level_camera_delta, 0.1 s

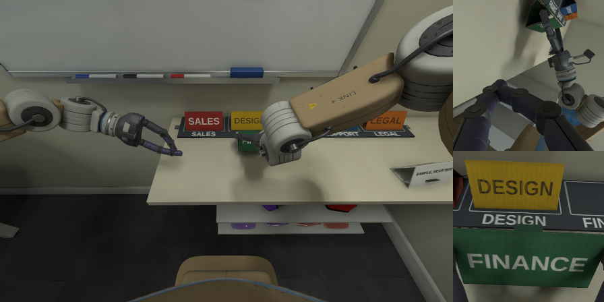R 118 421 420, 0 62 79, 100 0 0, 126, tips 0 -83 141, 0 84 141. L -139 349 322, 91 40 0, 38 -86 34, 0, tips 0 -26 137, 0 -34 156. Base. Head 0 50. Camera 1242, 0 77 64, 100 0 0

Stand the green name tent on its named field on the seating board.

R558493501500500500500t500508504i500488505 L500500500500500500501t500494494i500513499 B500500500 E500500
